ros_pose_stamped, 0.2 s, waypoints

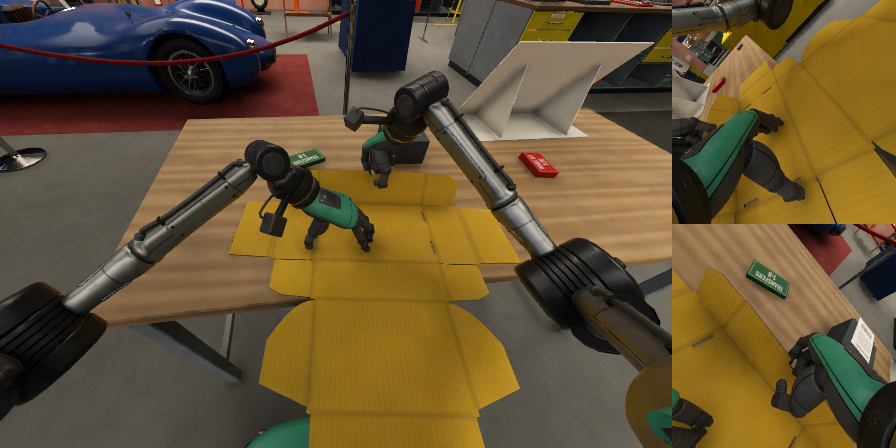R 604 -175 836, -21 -4 -98, 96 16 -21, 13, tips 17 28 106, 17 69 109, 6 43 74, -10 40 66, -21 40 59. L 468 -72 795, 1 -3 -100, 12 99 -3, 96, tips 13 10 122, 21 -106 124, 4 -103 125, -13 -107 122, -28 -104 102. Base. Head -9 35. Camera 188 -13 1192, 64 -12 -76, -15 -99 4
right_pose: {position: {x: 0.6043, y: -0.1748, z: 0.8359}, orientation: {x: -0.641, y: -0.760, z: 0.081, w: 0.069}}
right_gripper: {position: 0.0128}
right_thumb: {thumb_x: 0.0173, thumb_y: 0.0281, thumb_z: 0.1065}
right_index: {index_x: 0.0167, index_y: 0.0688, index_z: 0.1094}
right_middle: {middle_x: 0.0063, middle_y: 0.0429, middle_z: 0.0741}
right_ring: {ring_x: -0.0097, ring_y: 0.0402, ring_z: 0.0662}
right_little: {little_x: -0.0215, little_y: 0.0395, little_z: 0.0594}
left_pose: {position: {x: 0.4683, y: -0.0717, z: 0.7953}, orientation: {x: 0.060, y: 0.998, z: -0.014, w: 0.006}}
left_gripper: {position: 0.0960}
left_thumb: {thumb_x: 0.0127, thumb_y: 0.0100, thumb_z: 0.1224}
left_index: {index_x: 0.0211, index_y: -0.1058, index_z: 0.1242}
left_middle: {middle_x: 0.0037, middle_y: -0.1034, middle_z: 0.1251}
left_ring: {ring_x: -0.0125, ring_y: -0.1069, ring_z: 0.1216}
left_little: {little_x: -0.0281, little_y: -0.1044, little_z: 0.1022}
base: {forward: 0.0000, left: 0.0000, turn_left: 0.000}
head: {pan: -0.150, tilt: 0.619}

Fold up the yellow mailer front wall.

right_pose: {position: {x: 0.5685, y: -0.1949, z: 0.8384}, orientation: {x: -0.646, y: -0.759, z: 0.065, w: 0.059}}
right_gripper: {position: 0.0095}
right_thumb: {thumb_x: 0.0182, thumb_y: 0.0288, thumb_z: 0.1063}
right_index: {index_x: 0.0177, index_y: 0.0613, index_z: 0.1059}
right_middle: {middle_x: 0.0063, middle_y: 0.0436, middle_z: 0.0743}
right_ring: {ring_x: -0.0097, ring_y: 0.0406, ring_z: 0.0661}
right_little: {little_x: -0.0213, little_y: 0.0398, little_z: 0.0587}
left_pose: {position: {x: 0.4704, y: -0.0663, z: 0.7791}, orientation: {x: 0.045, y: 0.999, z: 0.012, w: 0.000}}
left_gripper: {position: 0.0818}
left_thumb: {thumb_x: 0.0158, thumb_y: 0.0069, thumb_z: 0.1234}
left_index: {index_x: 0.0211, index_y: -0.1057, index_z: 0.1242}
left_middle: {middle_x: 0.0011, middle_y: -0.0851, middle_z: 0.1272}
base: {forward: 0.0001, left: 0.0001, turn_left: 0.001}
